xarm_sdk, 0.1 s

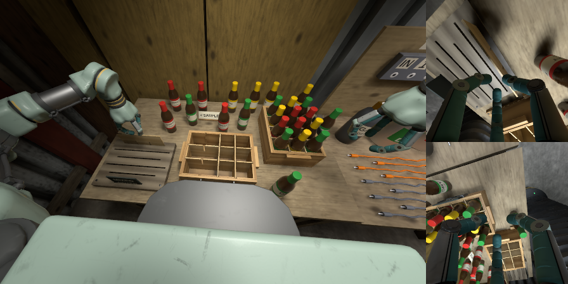R 360 -402 311, 0 0 -100, -71 71 -1, 41, tips 0 -29 146, 24 14 146, -25 15 146. L 466 367 148, -1 0 -100, 100 -7 -1, 23, tips 0 19 146, 17 -10 147, -17 -10 147. Base. Camera 97 5 627, 57 4 -82, 7 -100 0
right.set_servo_cartesian([359.5, -402.2, 310.9, -179.7, 0.1, -134.9])
right.set_gripper_position(248)
right.move_thumb(0.0, -29.0, 146.4)
right.move_index(24.5, 14.3, 146.4)
right.move_middle(-24.9, 14.5, 146.5)
left.set_servo_cartesian([465.7, 366.7, 147.6, -179.7, 0.3, 86.2])
left.set_gripper_position(136)
left.move_thumb(0.0, 19.3, 146.2)
left.move_index(16.6, -9.5, 146.7)
left.move_middle(-17.1, -9.7, 146.9)
base.move(0.0, 0.0, 0.0)

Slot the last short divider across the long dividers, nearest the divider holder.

right.set_servo_cartesian([359.7, -402.2, 310.8, -179.7, 0.1, -134.9])
right.set_gripper_position(251)
right.move_thumb(0.0, -28.7, 147.0)
right.move_index(24.8, 14.5, 146.5)
right.move_middle(-25.6, 14.2, 146.5)
left.set_servo_cartesian([468.7, 381.0, 118.5, -179.7, 0.0, 89.6])
left.set_gripper_position(135)
left.move_thumb(0.0, 19.3, 145.8)
left.move_index(17.1, -9.9, 147.1)
left.move_middle(-17.2, -9.8, 147.0)
base.move(0.0, -0.1, 0.0)
